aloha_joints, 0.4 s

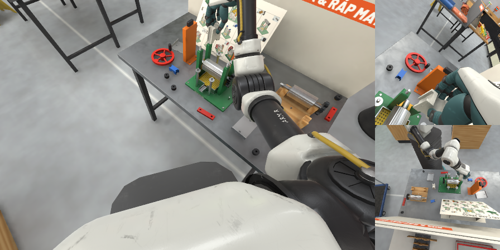R joints 57 14 78 33 -99 -26, 639 -278 264, 3 1 -100, 85 53 3, 21, tips 16 31 124, 20 66 125, 4 66 125, -12 64 122, -27 64 109. Torso joints 356. Base. Camera 71 -20 638, 44 -12 -89, -25 -97 1
[0.997, 0.249, 1.353, 0.567, -1.735, -0.455, 0.21, 0.016, 0.031, 0.124, 0.020, 0.066, 0.125, 0.004, 0.066, 0.125, -0.012, 0.064, 0.122, -0.027, 0.064, 0.109, 0.356, 0.000, 0.000, 0.000]

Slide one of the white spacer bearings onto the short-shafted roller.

[1.001, 0.193, 1.280, 0.558, -1.694, -0.541, 0.06, 0.014, 0.051, 0.117, 0.020, 0.053, 0.121, 0.004, 0.060, 0.123, -0.012, 0.060, 0.120, -0.027, 0.065, 0.109, 0.356, 0.000, 0.000, 0.000]
